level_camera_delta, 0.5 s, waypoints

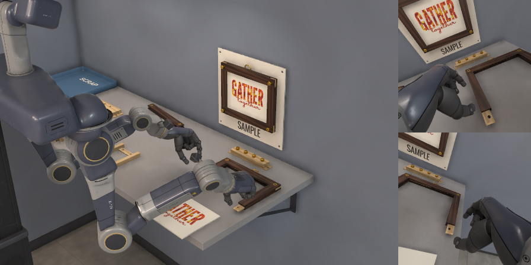R 94 972 1448, 4 94 34, 82 -23 53, 31, tips 15 15 124, 15 78 126, 6 43 74, -10 40 66, -21 39 60. L -48 968 1695, 36 92 -15, -72 17 -68, 28, tips 15 -17 125, 15 -76 126, 6 -43 74, -10 -40 66, -22 -39 59. Base. Camera 1964, -1 46 89, 100 3 0

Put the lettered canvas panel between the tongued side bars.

R413500431506497490491t500508499i501492499m500500500r500500499l501500499 L421498420501494477492t500496499i500504499m500500500r500499500l500500500 B500500500
